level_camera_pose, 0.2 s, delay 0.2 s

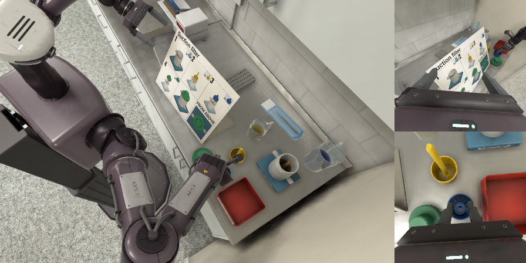R 142 856 218, 31 93 18, 50 0 -86, 35. L -128 588 693, 80 54 -28, -35 4 -93, 110. Base. Camera 900, 4 91 42, 100 -4 0
R536714304531593518550500414035 L468647423580554472465504407110 B500500500

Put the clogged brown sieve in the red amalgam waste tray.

R536707305 L468647423580554472465505407110
